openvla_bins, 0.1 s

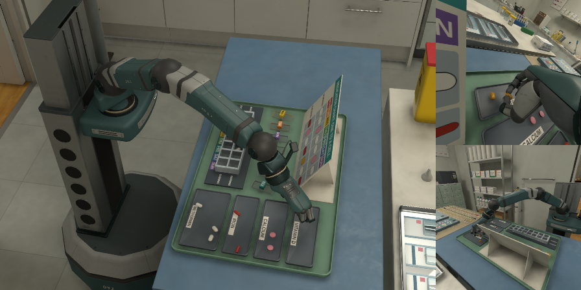R 226 192 1562, 22 62 75, 49 60 -63, 0, tips 18 34 106, 19 56 108, 6 44 65. Base. Camera 1275, -3 -71 -70

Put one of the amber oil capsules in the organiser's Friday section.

121 119 137 129 124 127 0 128 128 128 128 128 128 128 128 128 128 128 128
